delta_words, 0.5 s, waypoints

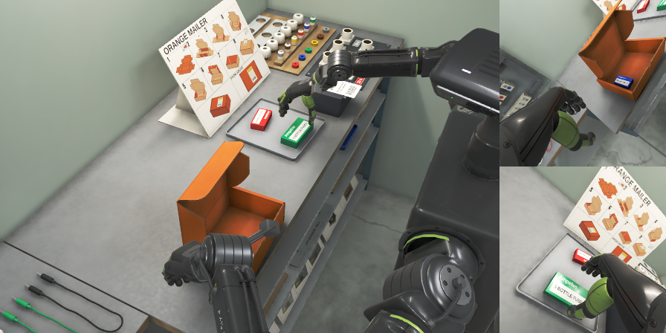R 137 899 1210, 0 100 0, -87 0 50, 75, tips 15 2 125, 21 92 126, 4 92 125, -13 93 121, -28 94 107. L -88 781 539, 1 100 -2, 63 -2 -78, 52, tips 15 -14 124, 21 -80 125, 4 -81 125, -13 -81 122, -27 -83 109. Base. Camera 1797, 0 67 74, 100 0 0

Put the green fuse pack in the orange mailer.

R right 5 down 49 near 1 cw 1 close 1t500500500m500499500r500500500l500500500 L right 0 open 1t500500500i500500500m500500500r500500500l500500500 B500500500
